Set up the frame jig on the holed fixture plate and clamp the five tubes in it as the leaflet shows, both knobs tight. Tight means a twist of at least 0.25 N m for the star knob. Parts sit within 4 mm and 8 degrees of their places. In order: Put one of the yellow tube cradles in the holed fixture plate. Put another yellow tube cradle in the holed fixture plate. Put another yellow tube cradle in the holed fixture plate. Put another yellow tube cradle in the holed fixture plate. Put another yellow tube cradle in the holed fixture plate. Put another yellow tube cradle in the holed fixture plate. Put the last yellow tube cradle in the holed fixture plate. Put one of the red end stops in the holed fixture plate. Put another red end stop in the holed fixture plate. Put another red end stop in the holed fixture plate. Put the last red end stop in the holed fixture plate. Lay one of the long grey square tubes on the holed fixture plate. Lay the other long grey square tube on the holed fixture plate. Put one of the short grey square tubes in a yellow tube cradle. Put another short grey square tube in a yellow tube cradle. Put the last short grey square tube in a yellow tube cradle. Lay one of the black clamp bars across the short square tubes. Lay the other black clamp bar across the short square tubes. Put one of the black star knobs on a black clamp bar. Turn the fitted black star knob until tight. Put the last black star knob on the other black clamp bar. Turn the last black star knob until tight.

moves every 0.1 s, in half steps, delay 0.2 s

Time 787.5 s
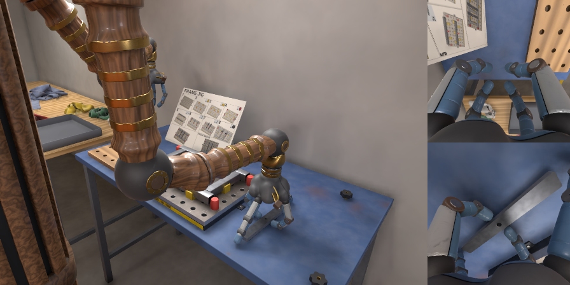C523 R545647439500600500429500570037t500472663i646500658m500528662r354500658e467564370 L425595604500600500505500400042t500531679i531500679m500470679r469500679e413542502

Rt500504500
Rt500504501m500496501
Rt500499500m499500500
Rt500504497i497500503m500492495r503500503
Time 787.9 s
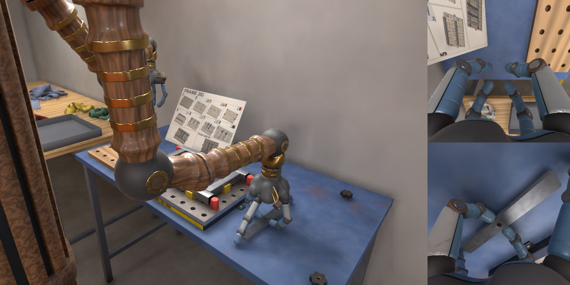C523 R545647439500600500429500571026t500477662i646500658m500523662r354500658e467564370 L425595604500600500505500400042t500531679i531500679m500470679r469500679e414542502

Rt500510492i492500506m500484488r508500506
Rt500514490m500479484
Ri492500506m500480485r508500506
R499496498i492500506r508500506
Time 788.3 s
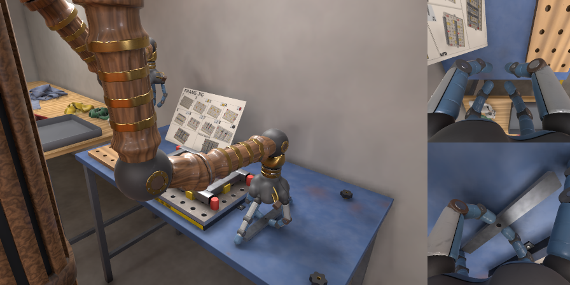C523 R545647439500600500429500571022t500479661i641500662m500521661r359500662e467564370 L425595604500600500505500400042t500531679i531500679m500470679r469500679e413542502

R499484498m500479485
R499468498t500513491i492500506r508500506
R498448501i492500505r508500505
R495430505i492500505r508500505
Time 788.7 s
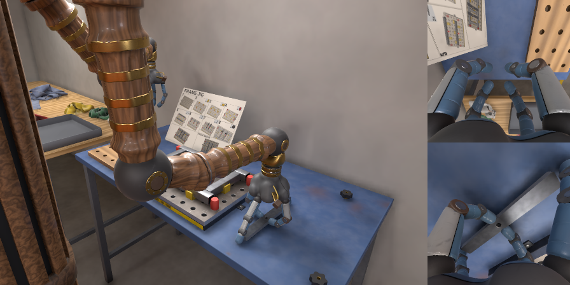C523 R545646439500600500429500571022t500479661i634500667m500521662r365500666e467564370 L425595604500600500505500400042t500531679i531500679m500470679r469500679e413542502

R483412515500498500500i492500505r508500505
R471404524i492500505r508500505
R456414538500498500500
R443430552
